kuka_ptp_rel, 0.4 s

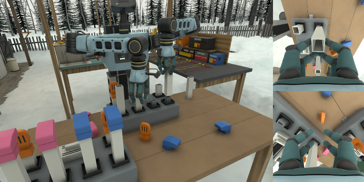R joints 105 24 -102 73 -75 89 -89, 552 -119 201, -1 0 -100, 72 -70 -1, 26, tips 19 -21 131, 19 21 131, -19 21 131, -19 -21 131. L joints 115 28 -98 95 -68 91 67, 454 72 260, 0 0 -100, 100 1 0, 21, tips 19 18 130, 19 -19 131, -19 -6 126, -19 5 127. Torso joints 651. Base. Camera 1124 -362 505, -85 34 -40, 39 92 -4

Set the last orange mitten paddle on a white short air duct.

R: PTP_REL {A1 -6.27, A2 -4.53, A3 -1.70, A4 -7.94, A5 -2.37, A6 -4.67, A7 0.87}
R: GRIP(25.6)
L: PTP_REL {A1 0.03, A2 0.03, A3 0.01, A4 0.11, A5 0.00, A6 -0.01, A7 0.08}
L: GRIP(6.2)
